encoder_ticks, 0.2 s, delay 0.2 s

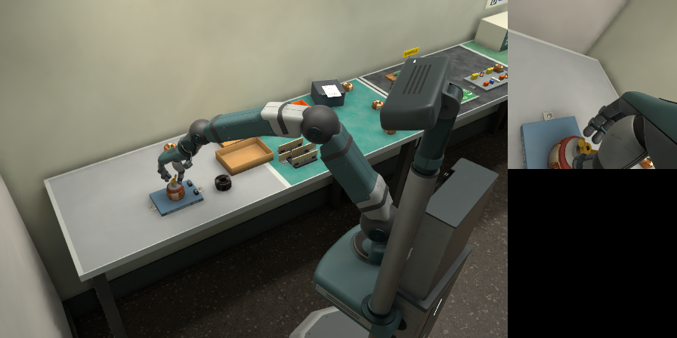R joints -22 30 84 28 0, 665 256 912, 0 0 -100, 93 37 0, 27, tips 15 25 125, 21 66 125, 3 68 125. Torso joints 476. Base. Camera -267 864 1868, 52 -56 -64, -73 -69 0
1802,2394,3004,2370,2050,27,15,25,125,21,66,125,3,68,125,476,0,0,2048

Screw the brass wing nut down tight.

1802,2395,3004,2370,2050,51,15,14,124,21,79,125,4,80,125,476,0,0,2048
